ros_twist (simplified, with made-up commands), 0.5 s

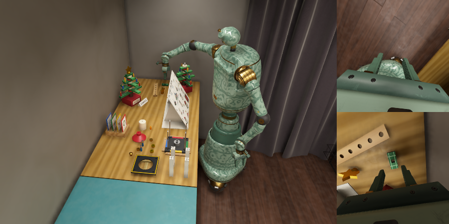R 427 -599 874, 1 1 -100, -40 -91 -1, 46. L 24 339 496, -5 19 -98, 100 2 -5, 54. Base. Camera 902 1552 1954, -19 -80 -56, -97 23 0

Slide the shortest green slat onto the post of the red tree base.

right_twist: {linear: {x: 0.000, y: -0.002, z: -0.080}, angular: {x: 0.00, y: 0.00, z: 0.00}}
right_gripper: {position: 0.046}
left_twist: {linear: {x: 0.000, y: 0.000, z: 0.000}, angular: {x: 0.00, y: 0.00, z: 0.00}}
left_gripper: {position: 0.054}
cmd_vel: {linear: {x: 0.000, y: 0.000}, angular: {z: 0.000}}
